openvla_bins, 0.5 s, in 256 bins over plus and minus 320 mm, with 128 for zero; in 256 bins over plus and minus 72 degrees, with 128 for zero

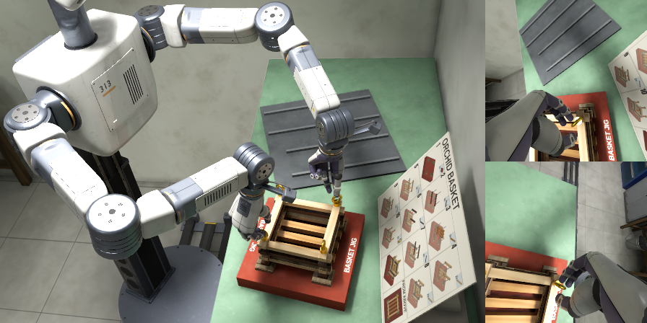R 51 159 1242, 37 32 87, -55 83 -7, 18, tips 15 30 124, 23 63 125, 6 63 126, -10 40 66, -21 39 60. L 236 72 1299, 14 95 28, 13 27 -95, 18, tips 15 -30 125, 24 -64 126, 6 -63 125, -10 -41 66, -22 -40 59. Base. Camera 1198, -12 -70 -70

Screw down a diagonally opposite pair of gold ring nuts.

129 135 135 128 128 128 47 128 128 128 128 128 128 128 128 128 128 128 128 128 128 128 129 135 135 128 128 128 49 128 128 128 128 128 128 128 128 128 128 128 128 128 128 128 128 128 128
